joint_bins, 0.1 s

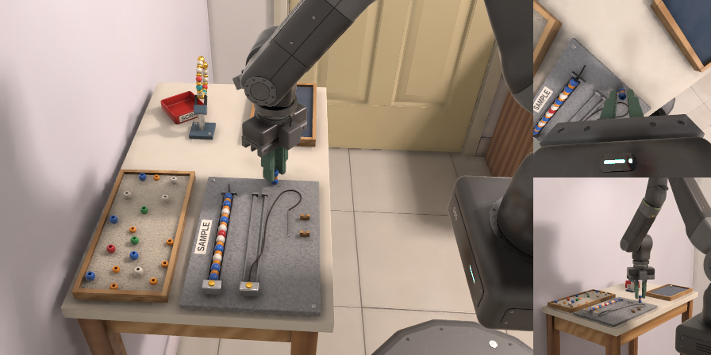R joints 10 45 99 0 36 31, 482 -138 31, 0 0 -100, -66 -75 0, 19. Torso joints 484. Base. Camera 443 575 637, 6 -75 -66, -100 -7 0

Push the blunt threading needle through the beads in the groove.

128 126 128 128 130 128 43 128 128 128 128
